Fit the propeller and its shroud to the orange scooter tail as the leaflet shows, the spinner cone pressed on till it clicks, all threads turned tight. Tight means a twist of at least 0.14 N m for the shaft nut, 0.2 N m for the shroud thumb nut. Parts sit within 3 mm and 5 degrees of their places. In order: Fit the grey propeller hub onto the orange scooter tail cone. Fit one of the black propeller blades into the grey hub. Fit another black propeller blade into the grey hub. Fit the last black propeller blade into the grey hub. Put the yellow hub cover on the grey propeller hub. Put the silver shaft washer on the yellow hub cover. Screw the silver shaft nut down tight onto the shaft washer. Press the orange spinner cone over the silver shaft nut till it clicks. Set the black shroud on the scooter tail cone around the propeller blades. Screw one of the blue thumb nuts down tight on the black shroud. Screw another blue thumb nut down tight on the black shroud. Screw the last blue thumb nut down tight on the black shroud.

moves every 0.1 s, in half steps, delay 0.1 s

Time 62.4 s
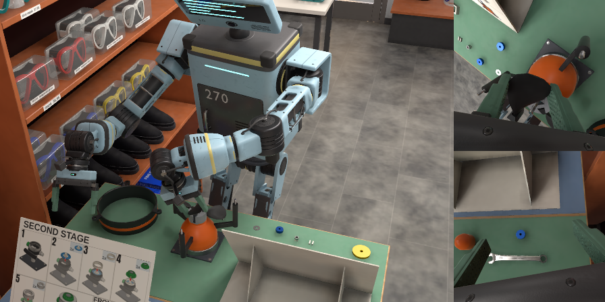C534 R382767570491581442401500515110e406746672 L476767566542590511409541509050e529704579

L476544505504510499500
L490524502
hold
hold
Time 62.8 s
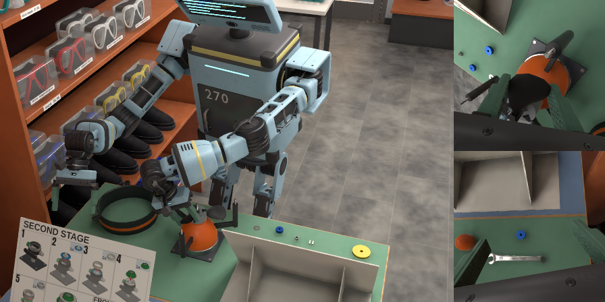C534 R382767570491581442401500515110e406745672 L471775566544589510411542516050e518709586

hold
hold
hold
L500504500500502500500
L500510500
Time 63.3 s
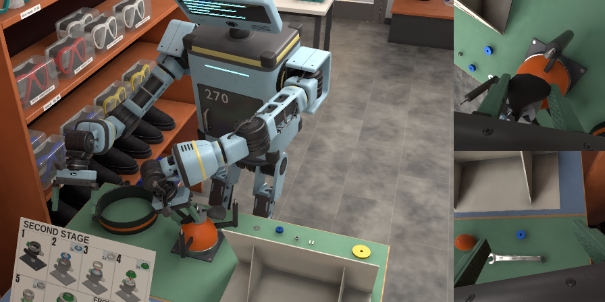C534 R382767570491581442401500515110e406745672 L471775566543590510411542516050e519709586

L500512500
L500512500499502498500
L500510500
L500508500
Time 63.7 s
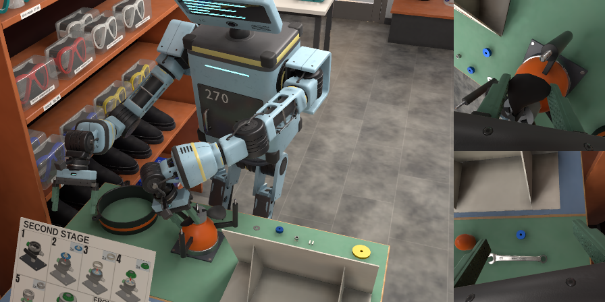C534 R382767570491581442401500515110e406745672 L471778566544589509411542518050e518711587

L500508500
L500508500
L500510500
L500510500
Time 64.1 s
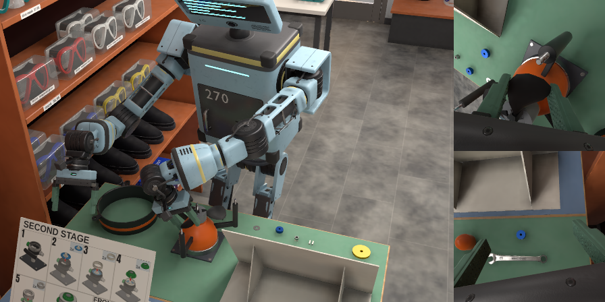C534 R382767570491581442401500515110e406745672 L471779566544589509411542518050e517712588

L500510500
L500510500
L501512502
L501512502
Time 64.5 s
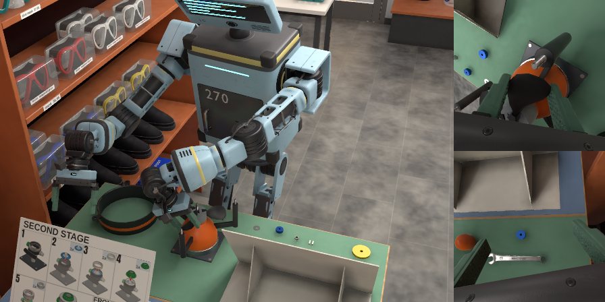C534 R382767570491581442401500515110e406745672 L472782566544589509411542518050e517713588

L500512500
L500512500
L500510500
L500506500
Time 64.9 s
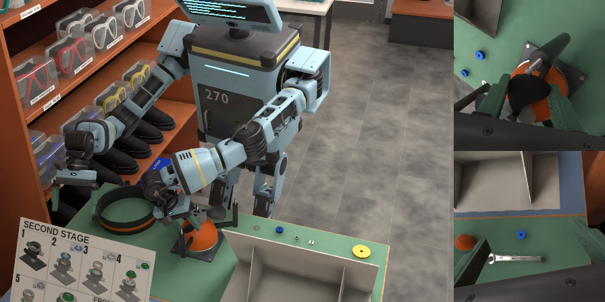C534 R382767570491581442401500515110e406745672 L472784566544589509411542518050e517715589

hold
hold
L500502500500500500514
hold
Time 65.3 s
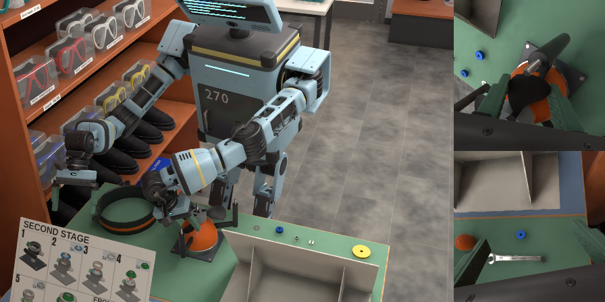C534 R382767570491581442401500515110e406745672 L472785566545589509411543518053e516715589

hold
hold
L500496500
L496482500
L495464498
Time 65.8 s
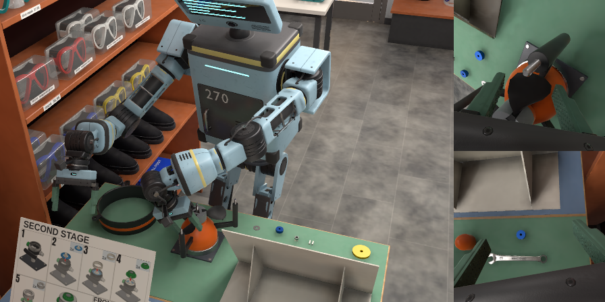C534 R382767570491581442401500515110e406745672 L472785566544589509411543518064e516715589

L497446493498498501500
L510436488e519458478
L543438479496494500500e554454458
L578448470493490498520e587460443
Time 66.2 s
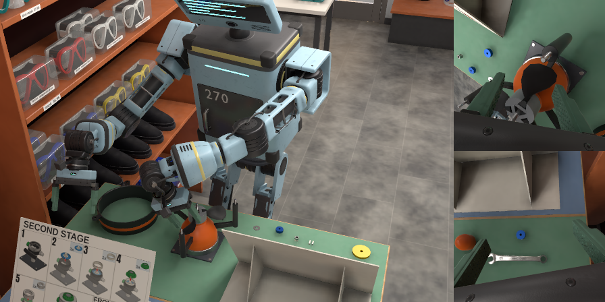C534 R382767570491581442401500515110e406745672 L472774565544589509411542517064e518709586

L599460473492488497500e602454443
L608472480490484495500e607454450
L613480487488482496500e612466461
L612486491488482496500e611476472
